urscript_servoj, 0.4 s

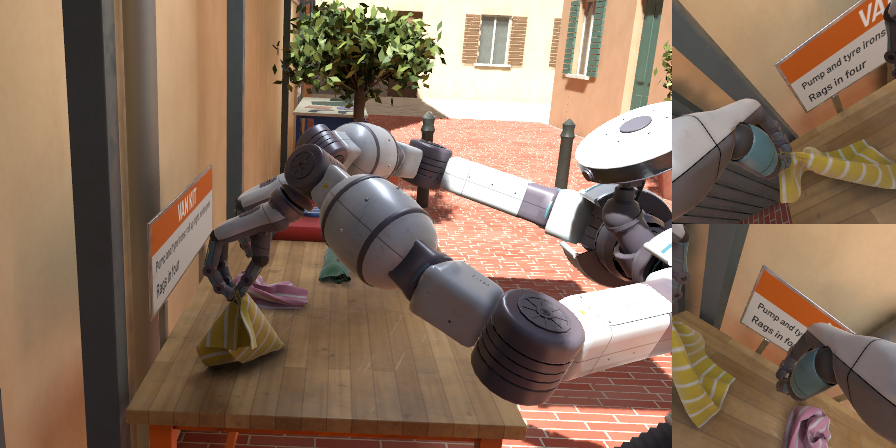R joints 140 33 -88 90 66 -77 59, 908 -80 1036, 8 -1 -100, 100 0 8, 0, tips 21 50 153, 30 67 155, 6 65 154. L joints 128 39 -70 90 59 -83 47, 913 164 1038, 8 1 -100, -100 1 -8, 0, tips 22 -52 151, 30 -70 154, 6 -68 153. Torso joints 266. Base. Camera 758 1289 1459, -1 -97 -26, -100 0 4
servoj([2.4455, 0.5843, -1.5377, 1.5633, 1.1473, -1.3404, 1.0232]) # right
rq_move(255) # right
set_thumb([0.021, 0.050, 0.153]) # right
set_index([0.030, 0.067, 0.155]) # right
set_middle([0.006, 0.065, 0.154]) # right
servoj([2.2383, 0.6792, -1.2282, 1.5743, 1.0353, -1.4482, 0.8224]) # left
rq_move(255) # left
set_thumb([0.022, -0.052, 0.151]) # left
set_index([0.030, -0.070, 0.154]) # left
set_middle([0.006, -0.068, 0.153]) # left
set_torso([0.266])
set_base([0.000, 0.000, 0.0000])

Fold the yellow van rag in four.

servoj([2.4346, 0.5806, -1.5349, 1.5453, 1.1477, -1.3293, 1.0137]) # right
set_thumb([0.023, 0.058, 0.150]) # right
set_index([0.030, 0.061, 0.152]) # right
set_middle([0.006, 0.062, 0.153]) # right
servoj([2.2309, 0.6713, -1.2307, 1.5633, 1.0266, -1.4384, 0.8206]) # left
set_thumb([0.023, -0.063, 0.147]) # left
set_index([0.030, -0.061, 0.151]) # left
set_middle([0.007, -0.067, 0.152]) # left
set_base([0.000, 0.000, 0.0001])
